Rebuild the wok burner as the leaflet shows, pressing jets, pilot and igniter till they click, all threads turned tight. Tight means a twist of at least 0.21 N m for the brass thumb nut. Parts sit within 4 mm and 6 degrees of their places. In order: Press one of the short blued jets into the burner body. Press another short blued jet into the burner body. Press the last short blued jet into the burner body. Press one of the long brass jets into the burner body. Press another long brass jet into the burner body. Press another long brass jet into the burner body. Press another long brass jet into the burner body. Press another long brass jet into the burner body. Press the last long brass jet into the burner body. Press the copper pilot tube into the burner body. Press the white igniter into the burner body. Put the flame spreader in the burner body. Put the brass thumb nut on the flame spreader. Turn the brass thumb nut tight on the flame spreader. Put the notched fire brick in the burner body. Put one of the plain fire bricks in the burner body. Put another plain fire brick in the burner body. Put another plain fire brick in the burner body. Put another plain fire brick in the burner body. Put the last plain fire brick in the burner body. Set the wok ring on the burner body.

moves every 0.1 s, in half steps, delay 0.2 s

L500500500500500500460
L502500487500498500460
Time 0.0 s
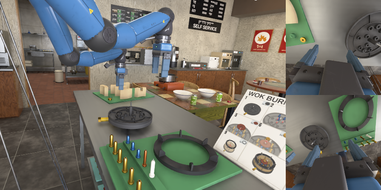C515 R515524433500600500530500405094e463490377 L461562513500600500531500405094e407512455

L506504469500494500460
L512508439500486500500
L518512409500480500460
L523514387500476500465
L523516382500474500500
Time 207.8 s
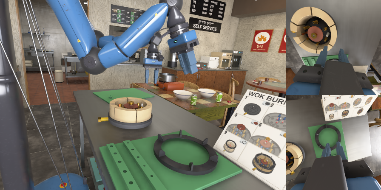C515 R538515395540591496541479411022e452511402 L509543475500600500598500519038e430490489

R468592547487454521500 L461524548500568500500
R463606551485446522500 L455526554500576500500
R462610553487444524500 L453526555500578500500
R462610553489444524500 L453528555500578500500
R462610553492442524500 L455528554500580500500
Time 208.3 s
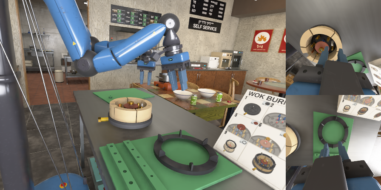C515 R531536404527596498572479434032e444514405 L500547485500600500595500468032e421499494

R460608551495442524500 L455526554500580500500
R465600547498448521500 L455526554501580501500
R474574536500460517500 L453528555501580501500
R482548525501474510500 L453528555500580500500
R493522513501486504500 L455526554500578500500
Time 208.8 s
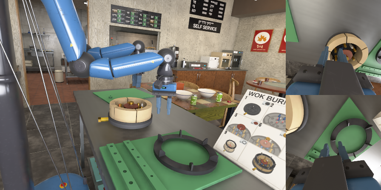C515 R521566418505600499598495482032e439516408 L487555500500600500547500412032e408508501

R496506504 L453526553500578500500
L453526553501578499500
L458524551501574499500
L468518539501558501500
L478512526501540501500
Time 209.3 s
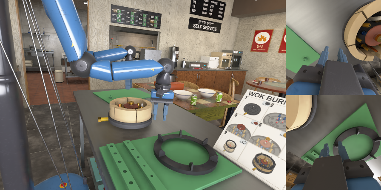C515 R518573422500600500600500495032e440516409 L474563515501600499474499403032e395514505

L490506512500520500500
hold
hold
hold
hold
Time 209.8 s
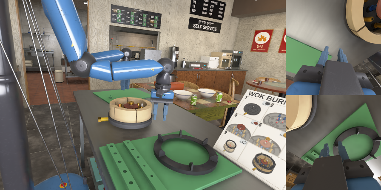C515 R518572422500600500600500495032e439516409 L469566521500600499445499416032e391516506

B500499500
B500495500
B500488500
B499482500
L503498494503500500500 B499476500
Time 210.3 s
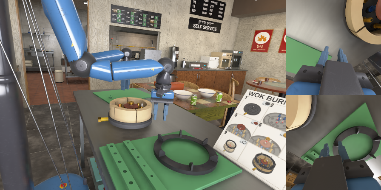C515 R519572421500600500600500495032e440516408 L470566520500600499445499416032e391516506

B499471500
B499466500
B498461500
B498457500
B498453500
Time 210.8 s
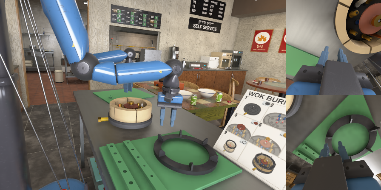C515 R527572404500600500600500495032e448516392 L477566504500600500445500416032e399516489

L500500497 B498450500
B498447500
B498445500
B497443500
B497442500
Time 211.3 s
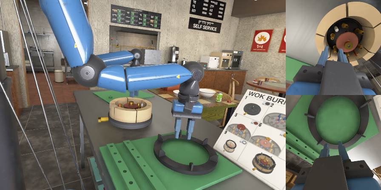C515 R537572382500600500600500495032e457516372 L488566481500600500445500416032e408516469

B498442500
B498443500
B497444500
B498445500
B498448500
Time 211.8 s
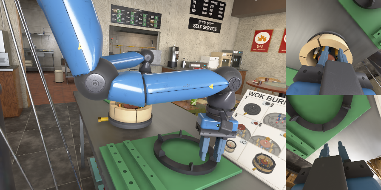C515 R550572352500600500600500495032e470516343 L501566452500600500445500416032e421516440

B498451499
B498454499
B498458500
B498462501
B499467500
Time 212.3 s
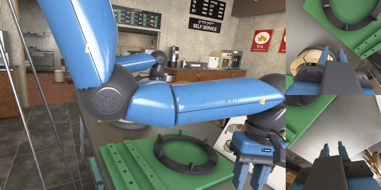C515 R562572327500600500600500494032e482516317 L513566427500600500445500416032e433516414

B499473500
B499479500
B500485500
B500490500
hold
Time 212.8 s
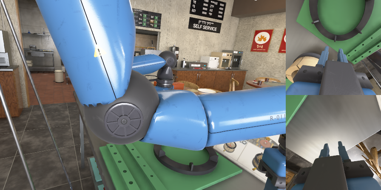C515 R569573313500600500600500494032e489516301 L519566412500600500445500416032e441516398

hold
hold
R491500520 L499516501
R481506541 L500534497
R467510567 L502558496
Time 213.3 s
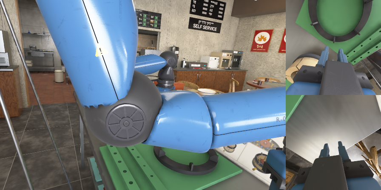C515 R568572313500600500600500494032e490516300 L519566412500600500445500416032e441516397

R455512592 L502572496
R448514608 L500562497
R446514612 L500542500
R446516612 L500520500
R448520610 L499506499
